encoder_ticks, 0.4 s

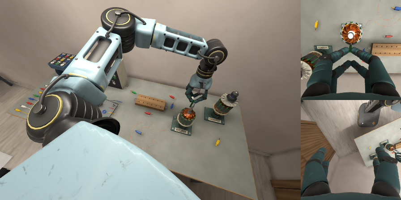R joints 24 145 4 91 -33 115 94, 273 -389 589, 0 0 -100, 0 100 0, 112, tips 19 -66 131, 19 66 131, -19 66 131, -19 -66 131. L joints 105 32 -109 92 -72 78 170, 484 111 220, -7 -5 -100, -42 91 -2, 2, tips 18 7 131, 19 -11 131, -19 -5 130, -19 6 130. Torso joints 773. Base. Head 42 54. Camera 107 48 644, 43 39 -81, 67 -74 0
2319,3696,2095,3082,1670,3360,3120,112,19,-66,131,19,66,131,-19,66,131,-19,-66,131,3242,2413,803,3099,1223,2934,3986,2,18,7,131,19,-11,131,-19,-5,130,-19,6,130,773,0,0,2048,2527,2663

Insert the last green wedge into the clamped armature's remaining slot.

2319,3696,2095,3082,1670,3361,3120,112,19,-66,131,19,66,131,-19,66,131,-19,-66,131,3236,2417,800,3104,1216,2922,3988,0,18,0,127,19,2,126,-19,4,125,-19,-3,125,773,0,0,2048,2526,2662
